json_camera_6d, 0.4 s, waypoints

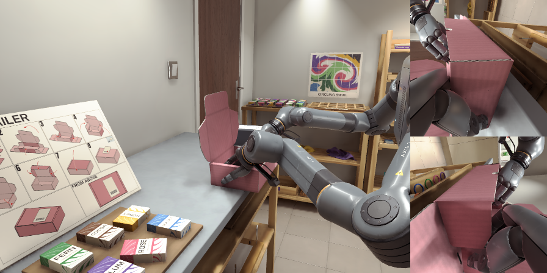R 157 72 1137, -69 64 35, -37 12 -92, 3, tips 17 32 124, 24 52 124, 6 52 122, -13 52 120. L 65 130 949, -67 60 43, -38 23 -90, 4, tips 17 -38 122, 25 -58 124, 6 -59 124, -14 -60 121. Base. Camera 1240, -1 -97 -24
{"right": {"position": [0.157, 0.072, 1.137], "rotation": [0.627, 0.764, -0.152, -0.365, 0.116, -0.924], "gripper": 0.003, "thumb": [0.017, 0.032, 0.124], "index": [0.024, 0.052, 0.124], "middle": [0.006, 0.052, 0.122], "ring": [-0.013, 0.052, 0.120]}, "left": {"position": [0.065, 0.130, 0.949], "rotation": [0.639, 0.766, -0.074, -0.377, 0.228, -0.898], "gripper": 0.004, "thumb": [0.017, -0.038, 0.122], "index": [0.025, -0.058, 0.124], "middle": [0.006, -0.059, 0.124], "ring": [-0.014, -0.060, 0.121]}, "base": [0.000, 0.000, 0.000]}

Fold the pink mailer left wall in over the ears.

{"right": {"position": [0.176, 0.021, 1.135], "rotation": [0.788, 0.579, -0.212, -0.379, 0.185, -0.907], "gripper": 0.036, "thumb": [0.017, 0.016, 0.123], "index": [0.026, 0.072, 0.125], "middle": [0.006, 0.075, 0.124], "ring": [-0.015, 0.073, 0.121]}, "left": {"position": [0.062, 0.136, 0.950], "rotation": [0.628, 0.775, -0.069, -0.377, 0.225, -0.899], "gripper": 0.000, "thumb": [0.018, -0.052, 0.117], "index": [0.024, -0.050, 0.121], "middle": [0.006, -0.055, 0.122], "ring": [-0.014, -0.058, 0.120]}, "base": [0.000, 0.000, 0.000]}
